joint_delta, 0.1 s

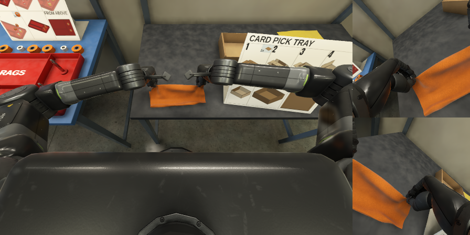R joints 72 43 -91 120 33 -73 81, 445 -109 76, 2 6 -100, 100 9 3, 0, tips 15 40 123, 22 50 125, 4 47 126, -13 47 122, -28 49 109. L joints 58 41 -76 122 26 -82 79, 435 106 77, 5 -7 -100, -100 0 -5, 0, tips 17 -45 122, 23 -58 126, 5 -53 124, -13 -50 121, -27 -51 110. Torso joints 326. Base. Head 0 66. Camera 60 0 573, 39 0 -92, 0 -100 0

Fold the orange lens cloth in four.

R494487496472498508496500t506538477i497477488m501487493r500500500l500500500 L497497489479491520500500t504467480i497525488m500508496r500500500l500500500 T499 B500500500
